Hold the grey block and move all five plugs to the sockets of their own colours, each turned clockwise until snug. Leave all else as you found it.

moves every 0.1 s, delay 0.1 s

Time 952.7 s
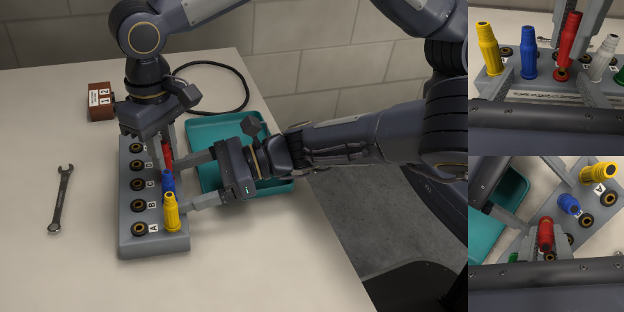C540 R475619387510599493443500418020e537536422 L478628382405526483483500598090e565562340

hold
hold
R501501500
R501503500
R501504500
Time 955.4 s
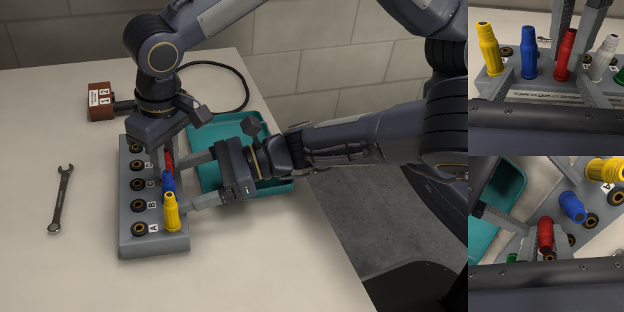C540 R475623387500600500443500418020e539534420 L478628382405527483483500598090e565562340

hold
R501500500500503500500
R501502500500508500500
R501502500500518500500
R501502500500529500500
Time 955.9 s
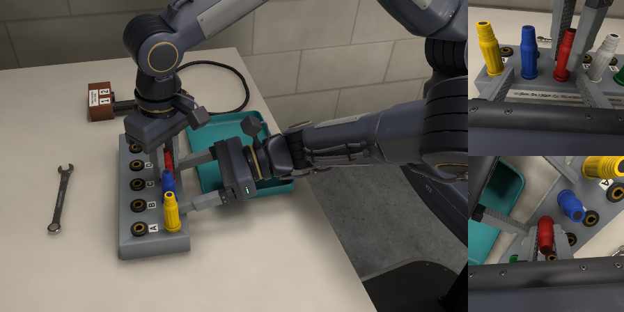C540 R475623387500600500436500423020e539534420 L478628382405527483483500598090e565562340

R501502500500540500500
R501502500500549500500e504498485
R501502500500551500500
R501501500500552500500
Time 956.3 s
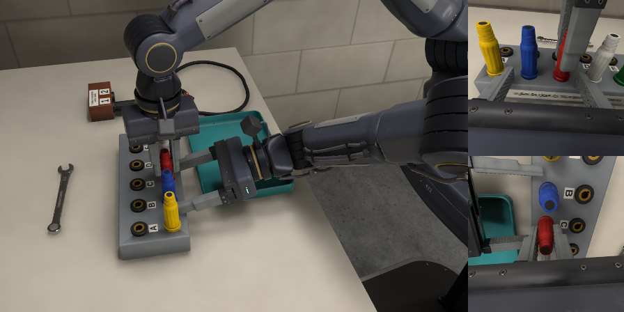C540 R475624387500600500403500476020e541533416 L478628382405527483483500598090e565562340

R501501500500554500500
R501501500500554500500
R501501500500552500500
R501501500500553500500
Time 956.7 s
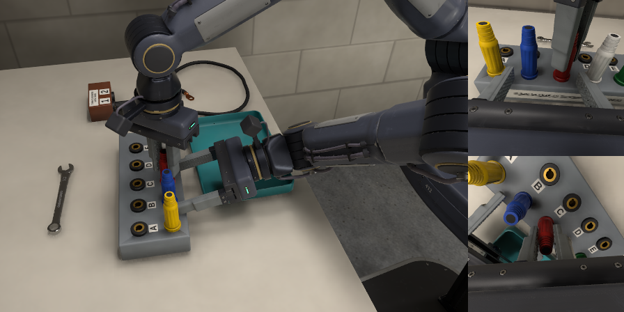C540 R475624387500600500416500554020e542532411 L478628382405526483483500598090e565562340

R501501500500553500500
R501501500500551500500
R501500500500541500500
R501500500500530501500
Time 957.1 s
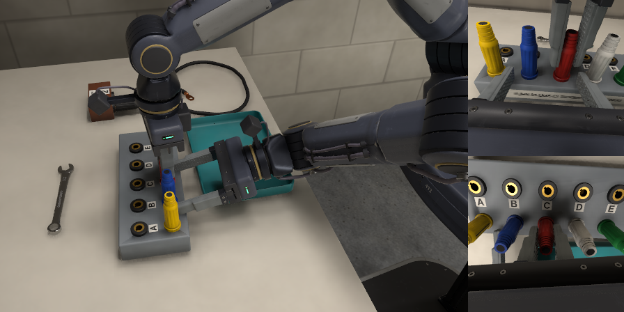C540 R475624387500600500476500597020e544532406 L478628382405527483483500598090e565562340

R501500500500517501500
hold
hold
R501500500500501500513
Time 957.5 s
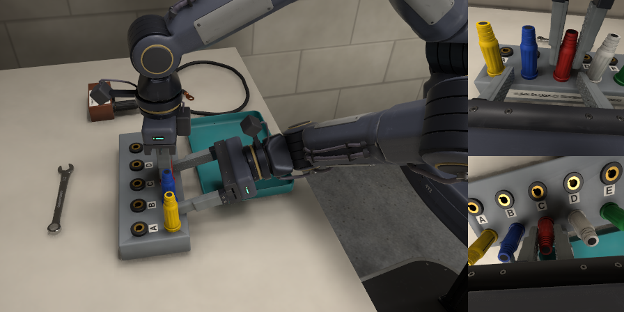C540 R475624387500600500495500600020e545532404 L478628382405527483483500598090e565562340

hold
hold
hold
R501498500 L503507500
R501493500 L503503500
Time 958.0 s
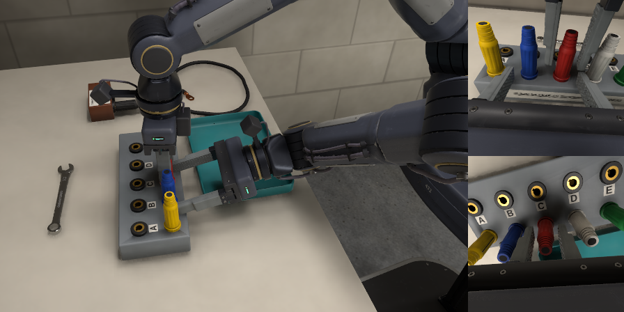C540 R475624387500600500496500600033e544532404 L478628382405526483483500598090e565562340

R502487500 L505498501
R504478500 L513494502e503489500
R506471500 L522490504e505483501
R508468501 L530485505e506481499
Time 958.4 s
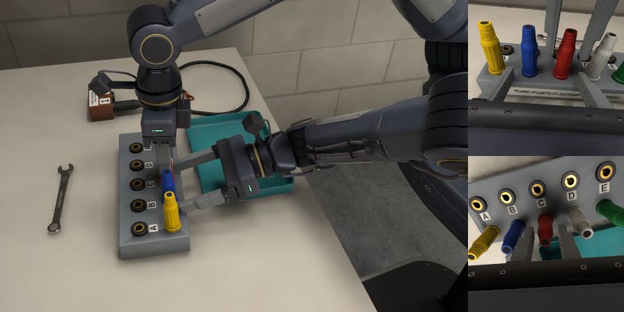C540 R475619388500600500496500600033e546529405 L481627382406529484483500599090e565560340

R510470501 L534480506
R513472502 L536477506
R515473502 L534476506
R514479502 L526480504
